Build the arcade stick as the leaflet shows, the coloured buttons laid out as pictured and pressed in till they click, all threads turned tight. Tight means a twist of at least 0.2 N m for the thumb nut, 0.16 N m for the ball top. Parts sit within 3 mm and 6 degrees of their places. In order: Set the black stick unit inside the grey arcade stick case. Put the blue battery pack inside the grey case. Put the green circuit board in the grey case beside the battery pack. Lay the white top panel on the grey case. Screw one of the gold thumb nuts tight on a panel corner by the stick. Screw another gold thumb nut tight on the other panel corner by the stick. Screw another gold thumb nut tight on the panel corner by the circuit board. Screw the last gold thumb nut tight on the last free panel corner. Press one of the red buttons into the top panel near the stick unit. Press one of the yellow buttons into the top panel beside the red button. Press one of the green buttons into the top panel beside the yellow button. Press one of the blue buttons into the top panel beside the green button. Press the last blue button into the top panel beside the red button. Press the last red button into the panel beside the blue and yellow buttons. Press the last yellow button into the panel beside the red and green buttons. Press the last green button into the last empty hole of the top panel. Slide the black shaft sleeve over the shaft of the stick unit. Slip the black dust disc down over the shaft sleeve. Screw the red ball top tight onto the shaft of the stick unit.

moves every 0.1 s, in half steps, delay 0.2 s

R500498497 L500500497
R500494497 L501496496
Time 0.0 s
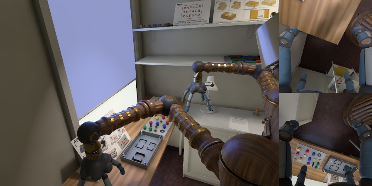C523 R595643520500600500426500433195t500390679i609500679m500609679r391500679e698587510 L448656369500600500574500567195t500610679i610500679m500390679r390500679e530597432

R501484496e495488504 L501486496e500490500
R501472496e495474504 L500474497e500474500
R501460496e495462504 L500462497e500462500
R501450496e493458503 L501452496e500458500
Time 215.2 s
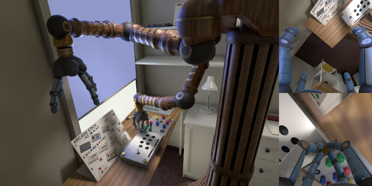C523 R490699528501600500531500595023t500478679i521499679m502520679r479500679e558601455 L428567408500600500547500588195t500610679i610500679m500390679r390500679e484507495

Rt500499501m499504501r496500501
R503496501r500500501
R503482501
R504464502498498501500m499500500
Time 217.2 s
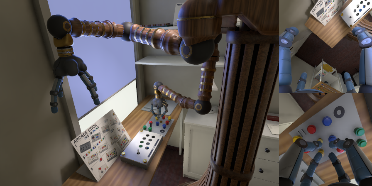C523 R532693569500600500402500519035t500473679i527500679m500528679r472500679e596631486 L428566408500600500547500588195t500610679i610500679m500390679r390500679e483507495

R503526498e482494491
R502508499e492498498
hold
hold
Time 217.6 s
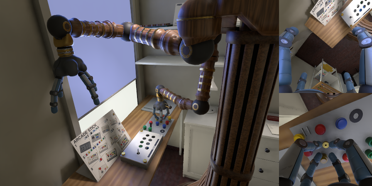C523 R536702572500600500400500506035t500473679i527500679m500528679r472500679e592630484 L428567408500600500547500588195t500610679i610500679m500390679r390500679e483507495

R502510499e488494496
R502524499e473490489
R502528499e473490489
R501524497e478494493
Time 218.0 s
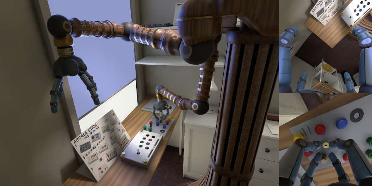C523 R536703572500600500400500506035t500473679i527500679m500528679r472500679e590629483 L428566408500600500547500588195t500610679i610500679m500390679r390500679e483507495

R502522499e482494495
R504520499e483494497
R503512498e489496498
hold
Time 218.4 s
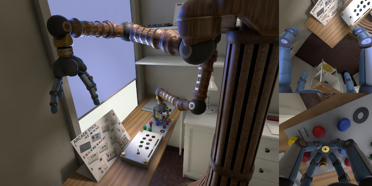C523 R535709572501600500400501506035t500473679i527500679m500528679r472500679e585627480 L428567408500600500547500588195t500610679i610500679m500390679r390500679e483507495

Rr501500500
Rt500503500i497500500m500498500r503500500
Rt500505500i495500500m500495500r505500500
Rt500505500r505500500
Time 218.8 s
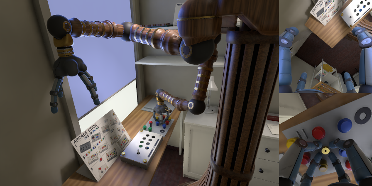C523 R536710571501600500400501506035t500473679i527500679m500527679r473500679e584626480 L428567408500600500547500588195t500610679i610500679m500390679r390500679e483507495

Rt500505500i495500500m500495500r505500500
Rt500505500i495500500m500495500r505500500
Rt500505500i495500500m500495500r505500500
Rt500501500i495500500m500495500r505500500
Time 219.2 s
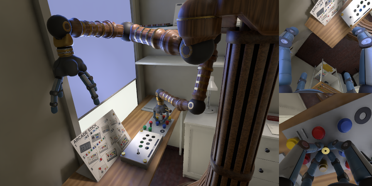C523 R536710571501600500400501506023t500479679i522500679m500522679r478500679e584626480 L428567408500600500547500588195t500610679i610500679m500390679r390500679e483507495

Rt500503498i497500498m500497498r504500498
Rt500506496i492500495m500492495r508500495
Rt500509495i488500493m500489493r512501493
Rm500488494
Rm500489494r511500494
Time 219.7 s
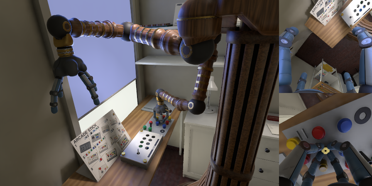C523 R536710571500600500400500506019t500481679i519500679m500520679r481500679e584626479 L428567408500600500547500588195t500610679i610500679m500390679r390500679e483507495

hold
hold
R502482499e482494495
R501462497498498501500e467484484
R499444488500490500500e479486480
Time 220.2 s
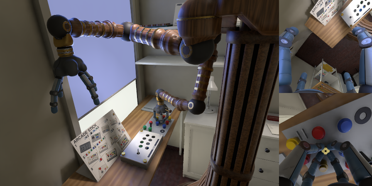C523 R536710571501600500400501506018t500482679i519500678m500519678r481500678e584626479 L428567408500600500547500588195t500610679i610500679m500390679r390500679e483507495

R499436474500480500500e484482470
R495444450500462500500e476468446
R492462428500446500500e470454428
R490478415500434500500e470442417
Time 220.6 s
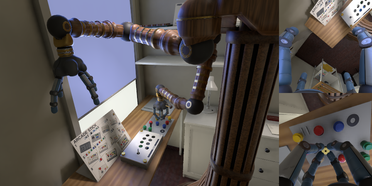C523 R535698567500600500400500495018t500482679i519500678m500519678r481500678e579622474 L428567408500600500547500588195t500610679i610500679m500390679r390500679e483507495

R489488409502428499500e471432415
R489494406501426497500e474426416
R488494404501426497500e475424420
R489494406500428500500e492432428
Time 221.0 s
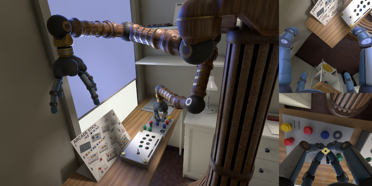C523 R532693549499600500416499446018t500482679i519500678m500519678r481500678e573610455 L428567407500600500547500588195t500610679i610500679m500390679r390500679e483507495

R489492406500428500500e498432433
R491492409502428499500e516442441
R489494409502428499500e526450449
R491498416499434498500e539470461
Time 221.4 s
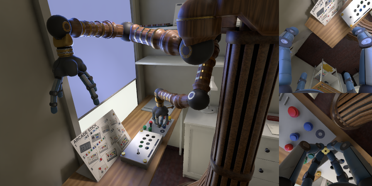C523 R529692528499600500457500410018t500482679i519500678m500519678r481500678e571594439 L428567407500600500547500588195t500610679i610500679m500390679r390500679e484507495

R493502430499444498500e534480472
R497514456500466500500e504482485
R500526483500486500500e489492498
R502520499e489502505
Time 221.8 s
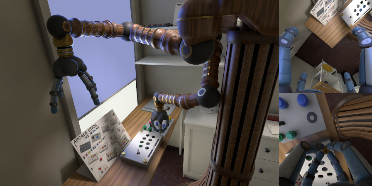C523 R526692511500600500502500400018t500482679i519500678m500519678r481500678e579586429 L428567407500600500547500588195t500610679i610500679m500390679r390500679e484507495

hold
R503498501498502501500
hold
hold
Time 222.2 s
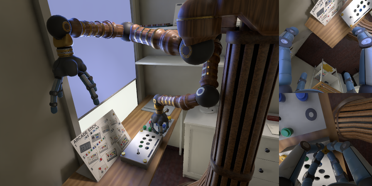C523 R526696510500600500505500400018t500482679i519500678m500519678r481500678e578585429 L427567408500600500547500588195t500610679i610500679m500390679r390500679e484507495

R502506499
R502512499
R503514501
R503514501
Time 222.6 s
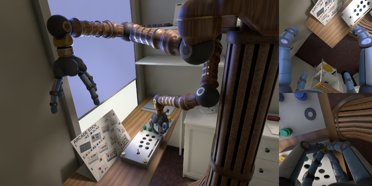C523 R526697510500600500504500400018t500482679i519500678m500519678r481500678e578585429 L428567407500600500547500588195t500610679i610500679m500390679r390500679e484507495

hold
hold
R503502501500522500500
R503500501500548500500
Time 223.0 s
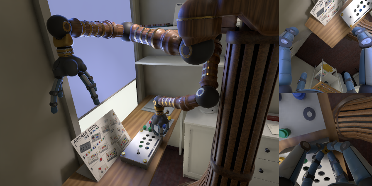C523 R526699510500600500504500400018t500482678i519500678m500519678r481500678e578586429 L428567408500600500547500588195t500610679i610500679m500390679r390500679e484507495

R503500501500574500500e426444495
R503502501500594500500
R503500501500602500500i488501494r511498495e402424509
R503500501500604500500
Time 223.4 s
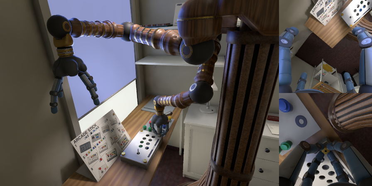C523 R526699510500600500462500407018t500482678i519500678m501519678r481500678e569580428 L428567407500600500547500588195t500610679i610500679m500390679r390500679e484507495

R501500502500604500500e399424530
R501500502500602500500
R501500502502598499500
R501500502502596499500e439454534
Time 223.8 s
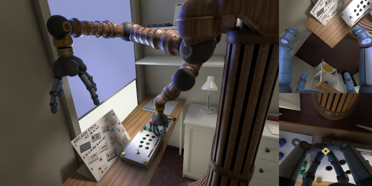C523 R526699510499600500408499461018t500482679i519500679m501519678r482499679e549563432 L428567407500600500547500588195t500610679i610500679m500390679r390500679e484507495

R501500502500594500500m498490495e470482520
R501500502500594500500e491498508
R501500502500594500500e496502505
R501500502500594500500e496504505
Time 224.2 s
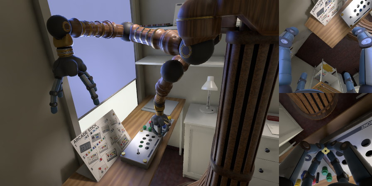C523 R526699510500600500405500532018t500481679i519500679m500519678r481499679e537553438 L428567408500600500547500588195t500610679i610500679m500390679r390500679e484507495

R501500502500592500500e498504504
R502500503500592500500e498504504
R502500503501594502500e498504504
R502500503501594502500e498502501
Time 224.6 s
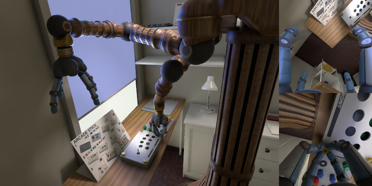C523 R526699510501600500450500586018t500481679i519500678m500519678r481499679e537553438 L428567407500600500547500588195t500610679i610500679m500390679r390500679e484507495

R502500503501592502500e499504503
R502500503500592500500e498504504
R502500503500594500500m500491496r511500494e498504504
R504500502501594502500e498500501
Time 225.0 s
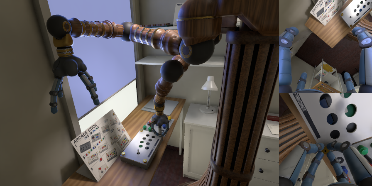C523 R526699510500600500518500598018t500481679i519500678m499519678r481499679e537553438 L428567407500600500547500588195t500610679i610500679m500390679r390500679e484507495

R504500502501592502500e499504503
R504500502500592500500e499504503
R504500502500592500500e498504504
R504500502500594500500e497500502
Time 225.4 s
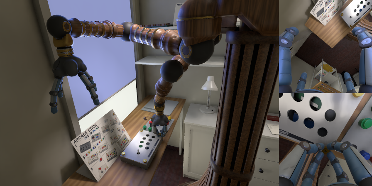C523 R526699510500600500578500562018t500481679i519500678m500519678r481499679e536553438 L428567407500600500547500588195t500610679i610500679m500390679r390500679e484507495

R504500502500594500500e498502501
R503500501500592500500e498500501
R503500501500592500500e498500501
R503500501500590500500t500506497i491501495m500493496r509499495e499504503
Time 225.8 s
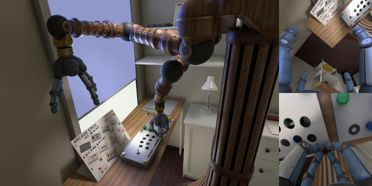C523 R526699510500600499600500496018t500482679i519500678m500519678r481499679e536554438 L428567407500600500547500588195t500610679i610500679m500390679r390500679e484507495

R503500501500576500500t500502499i497500499m500497499r503500499e498500501
R503500501500556500500t500499500i501500500m500501500r499500500e503504498
R503500501500516500500t500498500i501500500m500501500r499500500e537532480
R503500501500476500500t500498500i502500500m500502500r498500500e559550469
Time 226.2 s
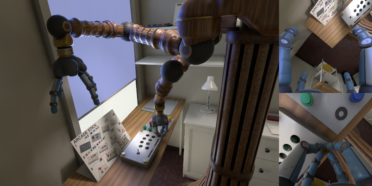C523 R526699510500600500579500439019t500481679i519500679m500520679r480500679e537554438 L428567408500600500547500588195t500610679i610500679m500390679r390500679e484507495

R503500501500436500500t500497500i502500500m500502500r498500500
R503500501501408502500t500494500i506500500m500505500r494500500e583568473
R503500501501404502500m500505500
R503500501498412501500m500503500e562556492
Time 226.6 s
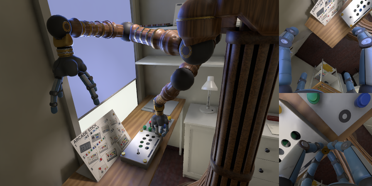C523 R526699510501600500593499463025t500478679i522500679m500523679r478500679e548562432 L428567407500600500547500588195t500610679i610500679m500390679r390500679e484507495

R503500501498412501500
R501500502498404501500
R502500503500402500500
R504500502498410501500
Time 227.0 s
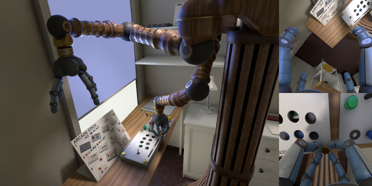C523 R526699510500600500595500532033t500474679i526500679m500526679r473500679e565576428 L428567408500600500547500588195t500610679i610500679m500390679r390500679e484507495

R503500501498416501500e552548516
R503500501498418501500e524524510
R502500499498418501500e495502503
R501500502500418500500e484494498
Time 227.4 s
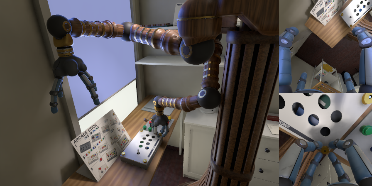C523 R526699510500600500552499585033t500474679i527500679m500526679r473500679e581589430 L428566407500600500547500588195t500610679i610500679m500390679r390500679e484507495

R501498502500416500500e487494499
R503498501500416500500e492498503
R504500499500418500500e498502504
R503500501500418500500e501506504
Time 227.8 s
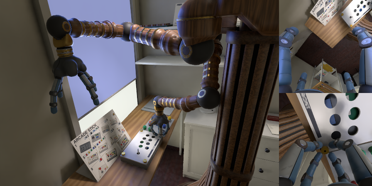C523 R526699510500600500491500600033t500474679i527500679m500526679r473500679e580588430 L427567407500600500547500588195t500610679i610500679m500390679r390500679e484507495

R503498501500416500500e498506504
R503498501500416500500e495502503
R503500501500418500500e495502503
R503500501500418500500e484494501
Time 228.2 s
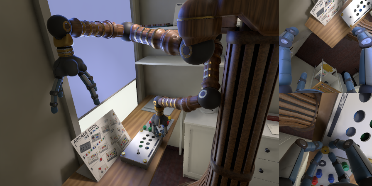C523 R526699510500600500434500575033t500474679i527500679m500526679r473500679e581589430 L428567408500600500547500588195t500610679i610500679m500390679r390500679e484507495

R503500501500416500500e486494500
R503498501500416500500e495500503
R503498501500416500500e501506504
R503498501500418500500e498504504
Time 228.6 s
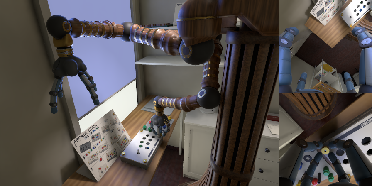C523 R526699510500600500402500520033t500474679i527500679m500526679r473500679e580588430 L427567407500600500547500588195t500610679i610500679m500390679r390500679e484507495

R503500501500418500500e495502503
R503500501500416500500e495502503
R503500501500426500500t500505500i495500500m500495500r506500500e484492501
R501500502500446500500e472480497
